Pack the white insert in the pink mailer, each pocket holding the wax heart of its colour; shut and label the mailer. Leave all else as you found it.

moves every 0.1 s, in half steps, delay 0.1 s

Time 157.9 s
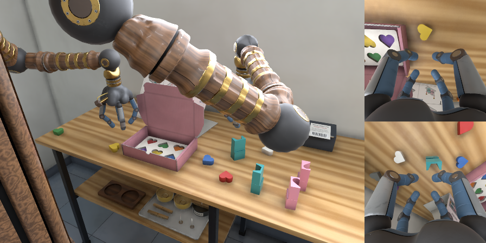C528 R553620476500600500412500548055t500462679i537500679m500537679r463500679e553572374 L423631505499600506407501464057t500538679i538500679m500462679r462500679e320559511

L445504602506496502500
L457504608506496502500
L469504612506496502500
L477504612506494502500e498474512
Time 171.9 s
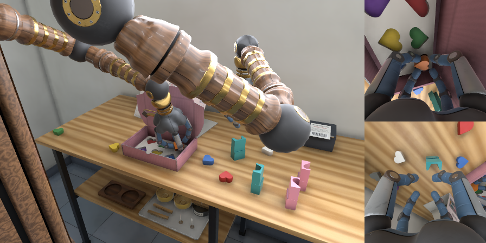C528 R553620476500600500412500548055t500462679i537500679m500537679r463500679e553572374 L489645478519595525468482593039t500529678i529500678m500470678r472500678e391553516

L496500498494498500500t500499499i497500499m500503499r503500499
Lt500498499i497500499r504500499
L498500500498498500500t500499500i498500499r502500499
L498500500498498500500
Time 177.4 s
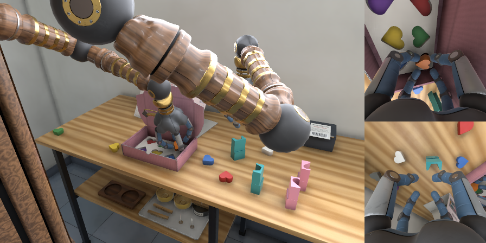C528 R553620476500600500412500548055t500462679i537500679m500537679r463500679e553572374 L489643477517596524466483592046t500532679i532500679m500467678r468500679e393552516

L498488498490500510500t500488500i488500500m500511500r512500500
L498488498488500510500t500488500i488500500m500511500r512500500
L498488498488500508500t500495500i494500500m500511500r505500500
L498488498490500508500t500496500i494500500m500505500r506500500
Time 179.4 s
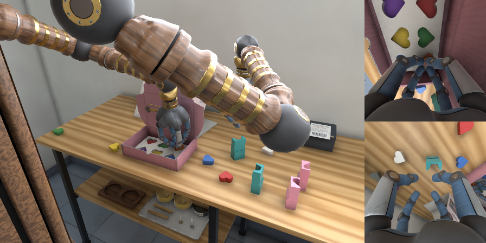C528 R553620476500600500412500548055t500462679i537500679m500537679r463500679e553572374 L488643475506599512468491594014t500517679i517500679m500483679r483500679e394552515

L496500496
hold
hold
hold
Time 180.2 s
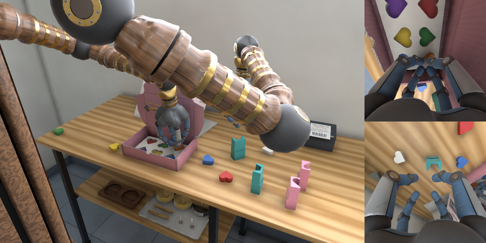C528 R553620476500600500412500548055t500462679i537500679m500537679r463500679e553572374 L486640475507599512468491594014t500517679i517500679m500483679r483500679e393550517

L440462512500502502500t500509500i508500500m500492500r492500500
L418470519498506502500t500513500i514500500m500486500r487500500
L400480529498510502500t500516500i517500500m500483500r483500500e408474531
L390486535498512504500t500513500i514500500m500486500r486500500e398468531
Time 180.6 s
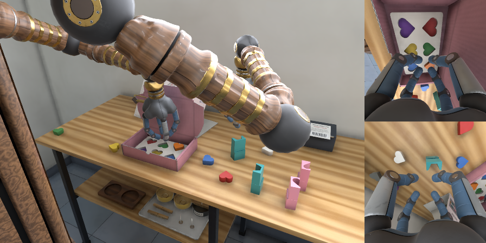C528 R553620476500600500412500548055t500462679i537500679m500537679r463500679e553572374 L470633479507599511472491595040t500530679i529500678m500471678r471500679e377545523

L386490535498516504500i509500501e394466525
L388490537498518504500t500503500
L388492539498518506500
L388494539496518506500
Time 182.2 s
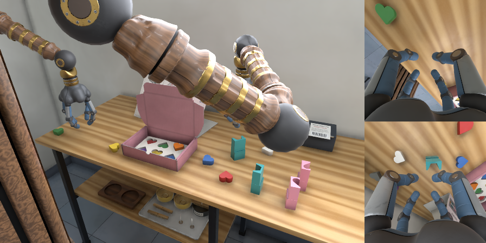C528 R553620476500600500412500548055t500462679i537500679m500537679r463500679e553572374 L370633514501600501529499596056t500538679i538500679m500463679r462500679e289500508

L390504539498512502500
L394504539498508502500e436488442
L402504535e421532423
L414506527e438528436
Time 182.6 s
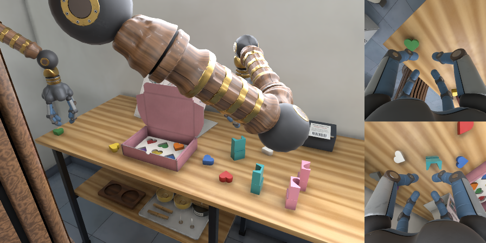C528 R553620476500600500412500548055t500462679i537500679m500537679r463500679e553572374 L347635522500600499533501594056t500538679i538500679m500463679r462500679e274497494

L438504520
L464500512
L484498506
L496498500
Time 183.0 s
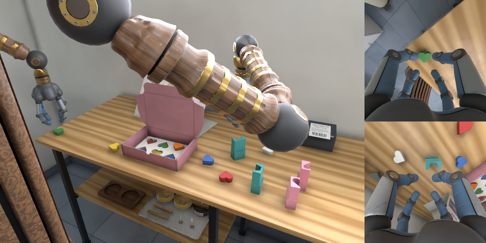C528 R553620476500600500412500548055t500462679i537500679m500537679r463500679e553572375 L340635525500600499533501594056t500538679i538500679m500463679r462500679e269497488

hold
hold
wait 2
L504498496
hold
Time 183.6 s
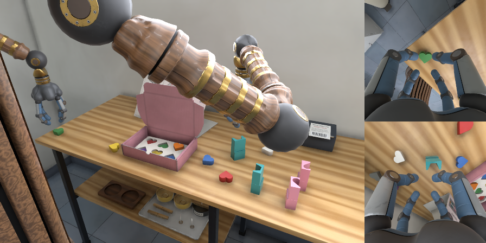C528 R553620476500600500412500548055t500462679i537500679m500537679r463500679e553572375 L340635525500600499533501594056t500538679i538500679m500463679r462500679e269497488

L504498496
hold
hold
L500504498502504500500
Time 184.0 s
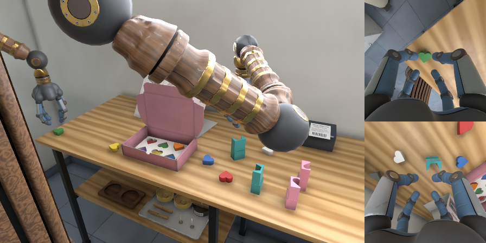C528 R553620476500600500412500548055t500462679i537500679m500537679r463500679e553572375 L340635525500600499533501594056t500538679i538500679m500463679r462500679e270497489

L498512498502508500500
L498524498500512500500
L500534498500514500500
L500540498502514500500
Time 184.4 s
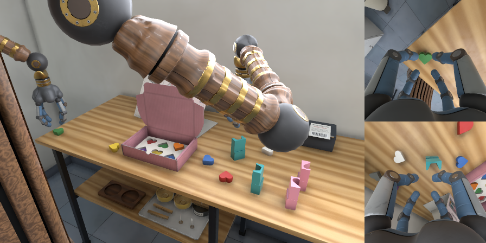C528 R553620476500600500412500548055t500462679i537500679m500537679r463500679e553572375 L340640525500600500541500591056t500538679i538500679m500463679r462500679e270500490

L500542498502510500500
Re500496504 L500536496500506500500e502540502
L500526498e492538492
L500514498e492538488
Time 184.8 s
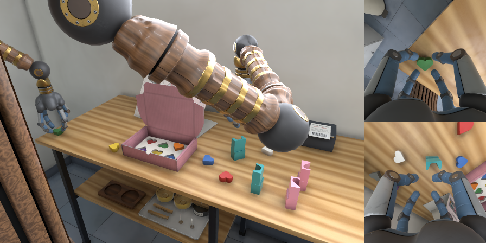C528 R553620477500600500412500548055t500462679i537500679m500537679r463500679e553572375 L340648524500600500546500589056t500538679i538500679m500463679r462500679e270508490

L500506498e494528490
L500502498
hold
hold
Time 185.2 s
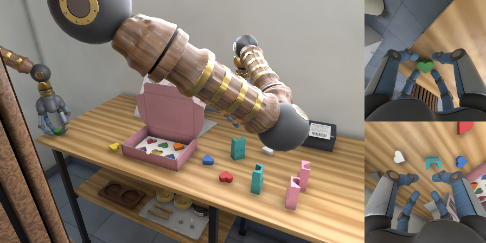C528 R553620476500600500412500548055t500462679i537500679m500537679r463500679e553572374 L340650525500600500546500589056t500538679i538500679m500463679r462500679e269512488

Lt500497500i497500500m500502500r503500500
Lt500495500i495500500m500504500r505500500
Lt500495500i494500500m500504500
Lt500495500i494500500m500504500r505500500
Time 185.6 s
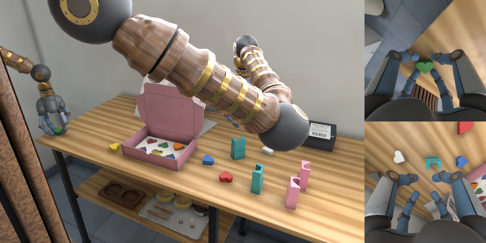C528 R553620476500600500412500548055t500462679i537500679m500537679r463500679e553572375 L340650525500600500546500589048t500533679i534500679m500466679r466500679e269512488

Lt500495500i494500500m500504500r505500500
Lt500495500i494500500m500504500r505500500
Lt500495500i494500500m500505500r505500500
Lt500495500i497500499m500505500r501500500
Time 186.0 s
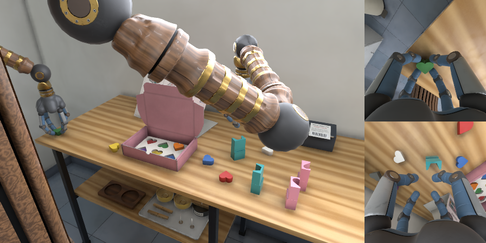C528 R553620476500600500412500548055t500462679i537500679m500537679r463500679e553572375 L340650525500600500546500589039t500528679i528500680m500469679r471500679e269512488

Lt500498498i495500497m500504498r505500497
Lt500494496i489500494m500509495r511500495
L500498498t500492495i486500493m500513493r514500493
Lm500512494r513500494
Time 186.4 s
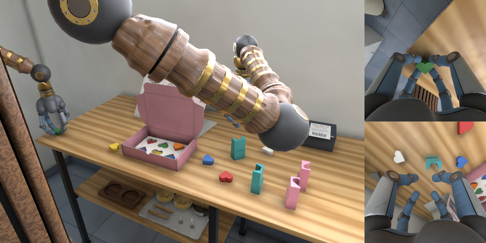C528 R553620476500600500412500548055t500462679i537500679m500537679r463500679e553572375 L340650525500600500546500589037t500527678i526500678m499471678r472500678e269512488

hold
Lr513500494
Li487499494
hold
Lt500492496m500513494r514500493
Li486499494
L500490498t500491496r515500493
L504482496
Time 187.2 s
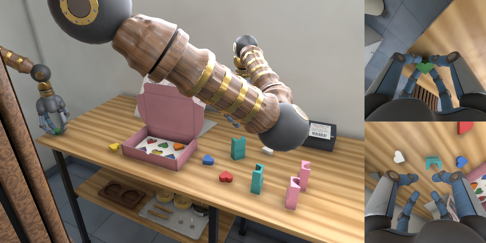C528 R553620476500600500412500548055t500462679i537500679m500537679r463500679e553572375 L340649525500600500546500589036t500527678i526500679m500471678r472500678e269511488

L518470490500498500500
L536464484500494500500
L560462478502486500500
L578462473502476498500
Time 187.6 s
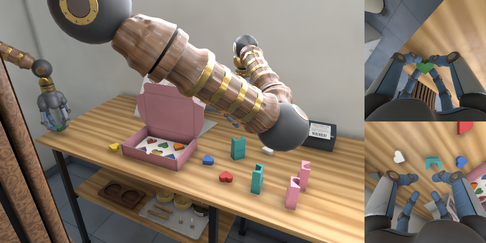C528 R553620476500600500412500548055t500462679i537500679m500537679r463500679e553572375 L350641521500600501539499592036t500527678i526500679m500471678r472500678e270509490

L590468465500462498500
L594474465500450500500
L594478465502444498500
L594482465502440498500
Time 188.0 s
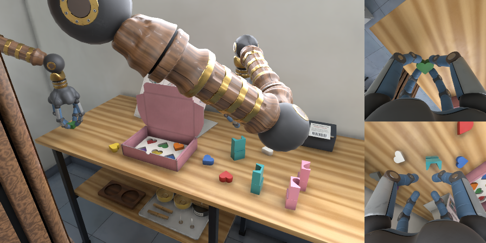C528 R553620476500600500412500548055t500462679i537500679m500537679r463500679e553572375 L368636515501600502507498600036t500527678i526500679m500471678r472500678e276520495

L594484463500438498500
L592484463500438498500
L592484465502436498500
L592486465502436496500
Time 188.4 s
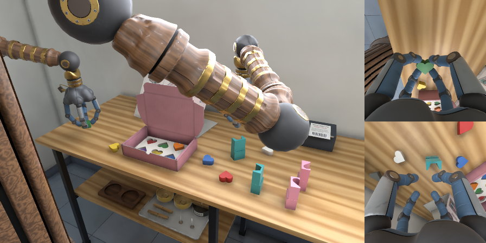C528 R553620476500600500412500548055t500462679i537500679m500537679r463500679e553572375 L391632507501600503455498589036t500527678i526500679m500471678r472500678e287537500

L592488463500438496500
L592488463500438496500
L592488463502438496500
L592490465502438496500
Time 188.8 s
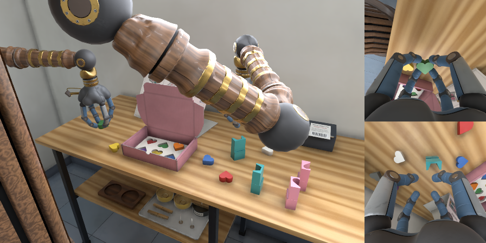C528 R553620476500600500412500548055t500462679i537500679m500537679r463500679e553572374 L409630501502600504423499564036t500527678i526500679m500471678r472500678e304555504

L592492465500438496500i486498493
L592492465500438496500
L590494465502438496500e602560501
L590498465502438494500e604518525
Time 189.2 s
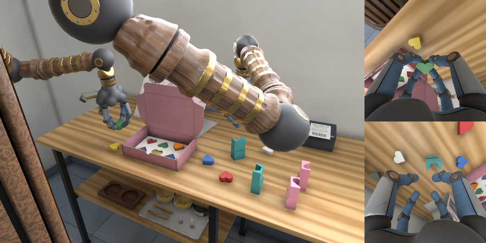C528 R553620476500600500412500548055t500462679i537500679m500537679r463500679e553572374 L429629493502600505402501521036t500526678i526500678m499471678r472500678e326571504

L594502467502440494500e606504529
L598504467500444494500e608504521
L600508467500454494500e608504513
L600512469500466494500e606512499
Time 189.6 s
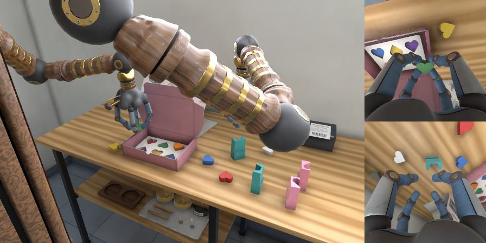C528 R553620476500600500412500548055t500462679i537500679m500537679r463500679e553572374 L454630486502600507403504477036t500526678i526500678m499471678r472500678e350572509

L596514473500480496500e598516489
L586514479500492496500e586510489
L564510484e562502492
L540506492
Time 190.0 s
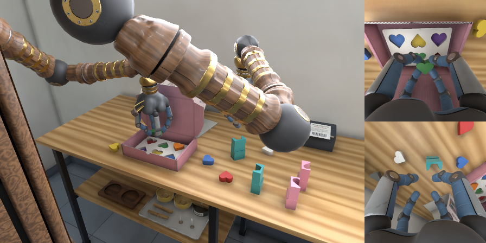C528 R553620476500600500412500548055t500462679i537500679m500537679r463500679e553572374 L471633481502600507405504470036t500526678i526500678m499471678r472500678e369575507

L518502498
hold
hold
hold
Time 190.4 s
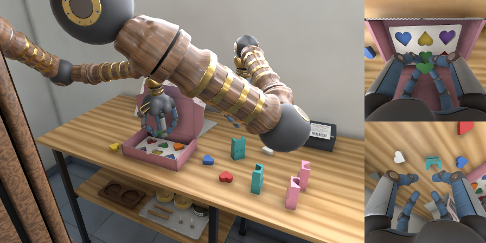C528 R553620476500600500412500548055t500462679i537500679m500537679r463500679e553572374 L473634481503600507405505471036t500526678i526500678m499471678r472500678e371575507

hold
Lt500492496m500514493
hold
L496498500
L494498502
hold
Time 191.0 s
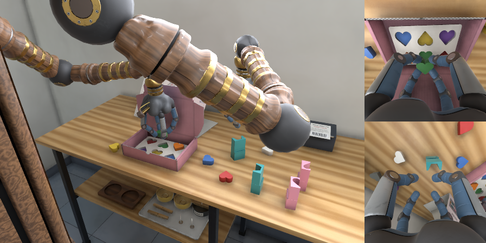C528 R553620476500600500412500548055t500462679i537500679m500537679r463500679e553572374 L473634482504600507405506471036t500527678i526500678m499471678r472500678e371575507

hold
hold
L498506500
L496516500
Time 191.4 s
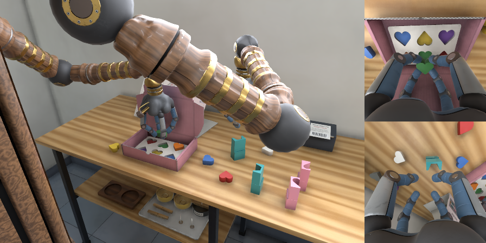C528 R553620476500600500412500548055t500462679i537500679m500537679r463500679e553572374 L472634482504600507405506471036t500527678i526500678m499471678r472500678e371575507

L496528502
L496536502
L496538502498498502500
L498536502
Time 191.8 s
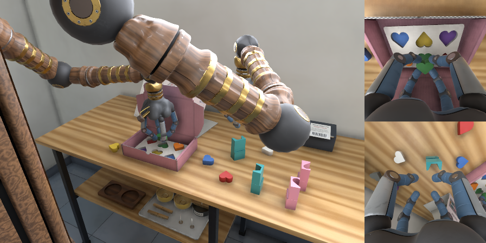C528 R553620476500600500412500548055t500462679i537500679m500537679r463500679e553572374 L472642483503600506405505470036t500527678i526500678m499471678r472500678e369577505

L498528500500500500500
L496518500
L496510498
L498506500
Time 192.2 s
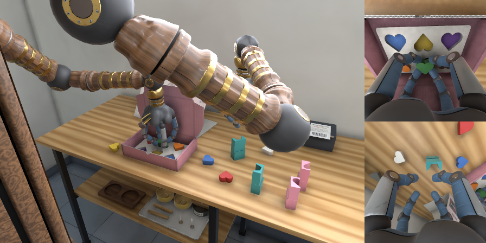C528 R553620476500600500412500548055t500462679i537500679m500537679r463500679e553572374 L472646483502600506405504470036t500527678i526500678m499471678r472500678e369579503

L498502500
Lt500494497i490498495m500511495r511500495
Lt500498499i497499498m500504498r504500498
Lt500501500i501500500m500499500r499500500
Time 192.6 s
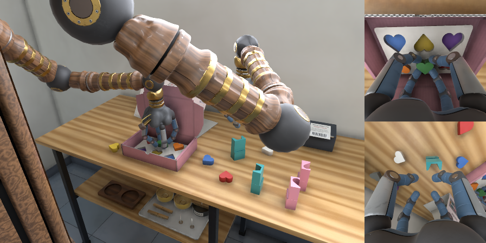C528 R553620476500600500412500548055t500462679i537500679m500537679r463500679e553572374 L472647483503600506405504470037t500527678i527500678m499470678r471500678e369579503

Lt500501500i501500500m500499500r499500500
Lt500502500i502500500m500499500r499500500
Lt500502500i502500500m500498500r498500500
Lt500502500i502500500
